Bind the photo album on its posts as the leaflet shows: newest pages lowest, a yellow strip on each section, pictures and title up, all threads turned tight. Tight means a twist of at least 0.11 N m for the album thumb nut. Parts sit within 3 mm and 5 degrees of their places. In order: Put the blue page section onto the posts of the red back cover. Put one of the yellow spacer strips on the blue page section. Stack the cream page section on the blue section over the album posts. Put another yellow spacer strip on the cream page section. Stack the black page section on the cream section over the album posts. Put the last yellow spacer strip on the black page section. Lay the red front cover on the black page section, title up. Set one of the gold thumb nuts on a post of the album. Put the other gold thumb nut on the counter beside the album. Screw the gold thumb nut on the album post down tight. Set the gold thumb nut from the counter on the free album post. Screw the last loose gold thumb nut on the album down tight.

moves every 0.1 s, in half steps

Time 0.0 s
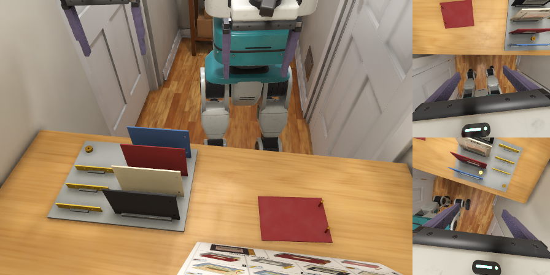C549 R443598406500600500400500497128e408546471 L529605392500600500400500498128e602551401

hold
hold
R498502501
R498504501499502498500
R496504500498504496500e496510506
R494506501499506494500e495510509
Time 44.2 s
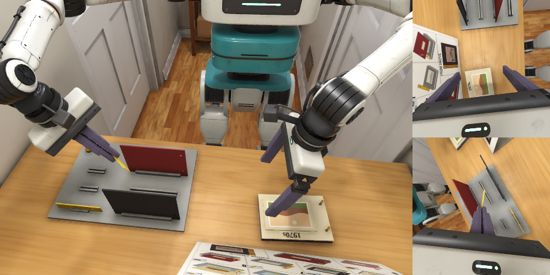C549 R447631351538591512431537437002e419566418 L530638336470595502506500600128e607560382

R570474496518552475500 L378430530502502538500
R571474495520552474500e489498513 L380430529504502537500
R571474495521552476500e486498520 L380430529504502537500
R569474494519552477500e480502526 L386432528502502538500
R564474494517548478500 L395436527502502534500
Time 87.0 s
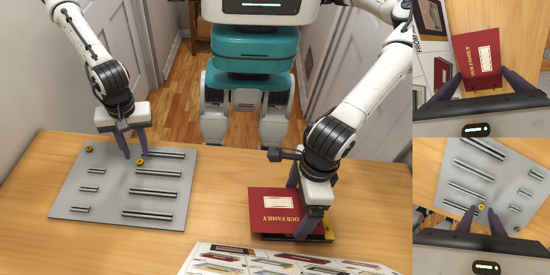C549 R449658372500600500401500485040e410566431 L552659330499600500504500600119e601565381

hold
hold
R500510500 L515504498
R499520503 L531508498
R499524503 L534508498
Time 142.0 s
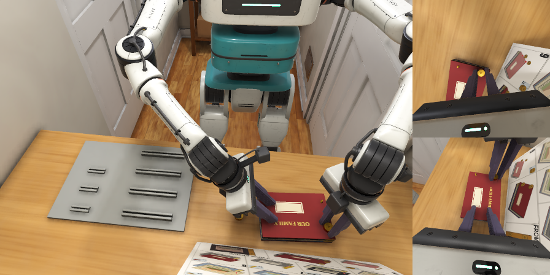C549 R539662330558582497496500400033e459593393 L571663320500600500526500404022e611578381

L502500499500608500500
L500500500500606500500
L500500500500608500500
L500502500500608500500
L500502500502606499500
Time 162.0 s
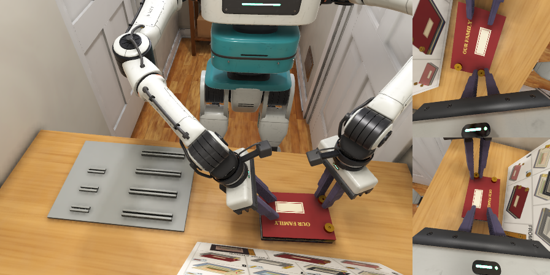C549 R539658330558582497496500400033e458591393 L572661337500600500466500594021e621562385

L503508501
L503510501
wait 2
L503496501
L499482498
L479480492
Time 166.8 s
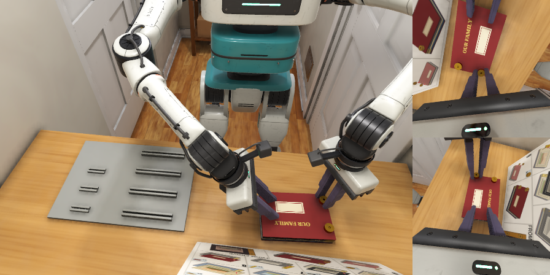C549 R539658330558582497496500400033e458591393 L572662337500600500466500594021e621563385

L500506500
L500502500
hold
hold
R496500498 L495502496 B499500502
R492500491 L491502489 B496500506
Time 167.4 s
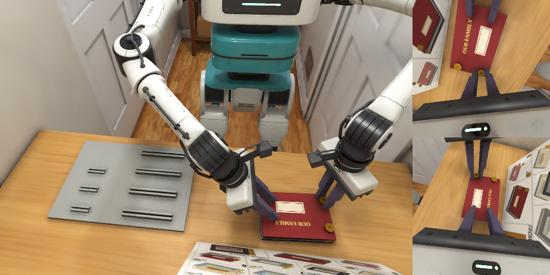C549 R539658330558582498496500400033e458591393 L572663337500600500465500594021e621563385

R488500484500502500500 L489502481500502500500 B492500510
R488500479500504500500 L490502476 B490500514
R488500479 L489502476499502498500 B489500516
R485500481500502500500 L487502477499504498500 B490500515
R481500485500504500500 L483502482500504500500 B492500511
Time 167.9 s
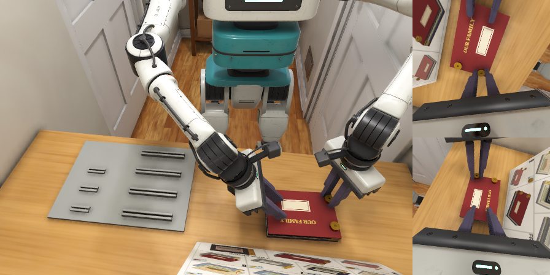C549 R543657330558582499499500400033e465592394 L576663338500600500463500593021e620566392

R479500491e488490502 L482502487500504500500
R478500496500504500500e479492504 L480502492
R480500497500504500500 L478502493500504500500
R487504500 L485502497
R496500500500502500500 L491502500
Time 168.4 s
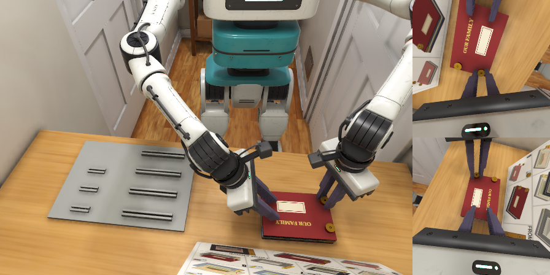C549 R539658330558582498496500400033e462591395 L573663337501600500465500594021e616567392

L496502500
hold
hold
R503510501500502500500 L500500500500548500500
R506518503500504500500 L500500500500596500500
R505522504 L500500500500612500500
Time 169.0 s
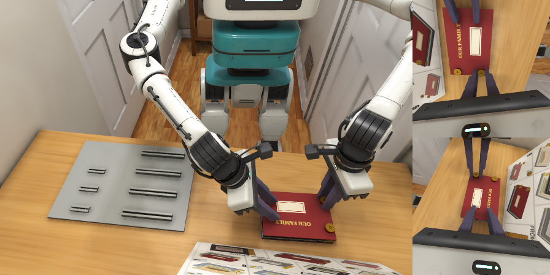C549 R540660330558582497494500400033e461592395 L573663337501600500500500600021e617569392

R504518503500502500500 L500500500500612500500
R503514501 L500500500500614500500
R501508502 L500500500500614500500
L500500500500614500500
L500500500500614500500
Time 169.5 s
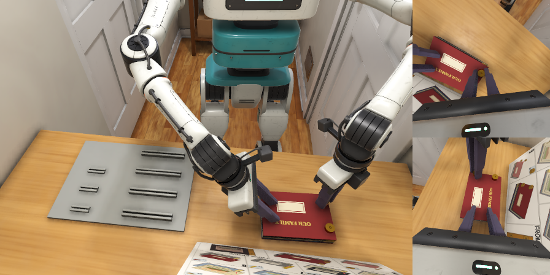C549 R540662330558582496493500400033e461593395 L573663337501600499588500547021e619572392

L500500500500612500500
L500500500500612500500e502504499
L500500500500614500500
L500500500500614500500
L500500500500614500500
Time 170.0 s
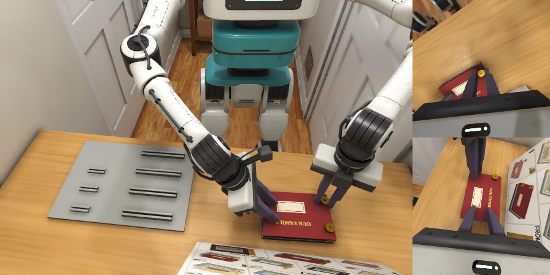C549 R540662330558582496493500400033e461593395 L573663337500600499583500445021e620574392

L500500500500614500500
L500500500499614498500
L500500500499612498500
L500500500500612500500
L500500500502614499500e495500498
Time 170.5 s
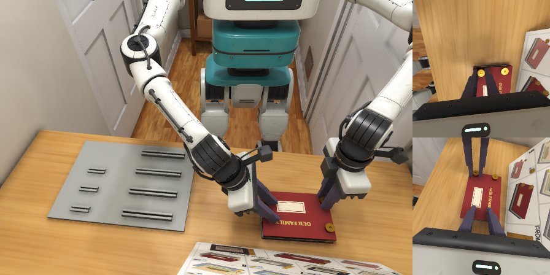C549 R540662330558582496493500400033e461593395 L573663337499600499491499400021e621576392

L500500500502614499500
L500500500500614500500
L502500499500612500500
L502500499502612499500
L502500499502614499500
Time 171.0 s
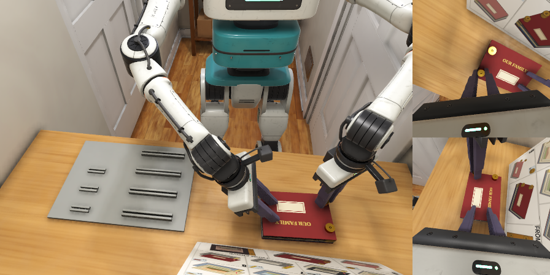C549 R541662330558582496493500400033e461593395 L573663337500600500408500460021e621578392

L500500500500614500500
L502500499500614500500
L502500499500606500500
L500500500500566500500
hold
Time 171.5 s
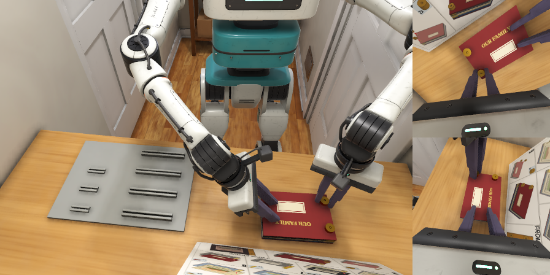C549 R541662330558582496493500400033e461593395 L573663337500600501413500550021e621579392

L500500500500504500500
hold
R500506500
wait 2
L500500500500500500511
hold
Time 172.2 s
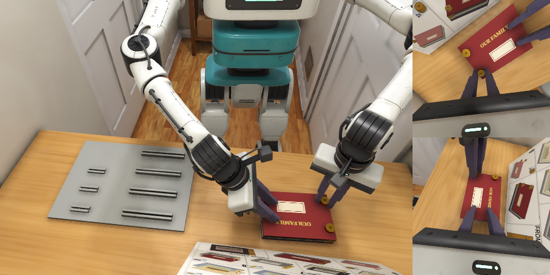C549 R541662330558582496493500400033e462593395 L573663337500600501414500552021e621579392

hold
hold
L499500498500492500500
L499500498500454500500e499492498
L499500498498412501500
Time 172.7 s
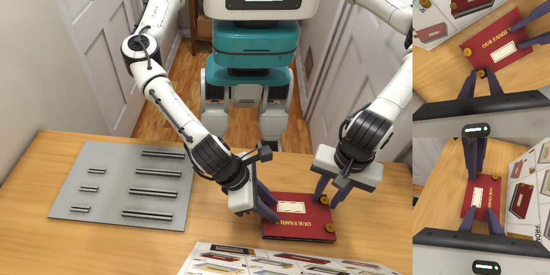C549 R541662330558582496493500400033e462593395 L573663337500600501408500538032e621579392

L500502500498394501500
L502502499500390500500
L501500497500390500500
L499500498500390500500
L500500500500390500500e495490498
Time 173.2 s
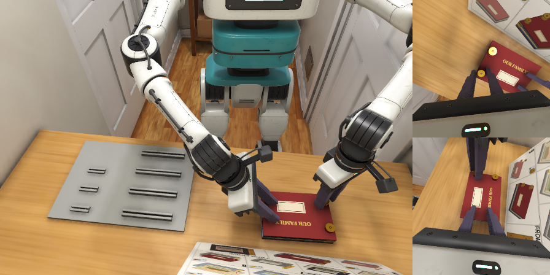C549 R541662330558582496494500400033e462593395 L573663337500600500420500440032e621578392

L500500500500390500500
L500500500500390500500
L500502500500390500500
L499500498498390501500
L499500498498390501500
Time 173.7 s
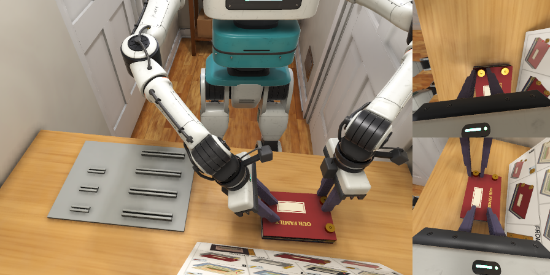C549 R541662330558582496494500400033e462593395 L573663337500600500511500401032e620576392

L502500499500390500500e498490501
L502500499500390500500
L500500500500390500500
L500502500500392500500
L499500498500392500500
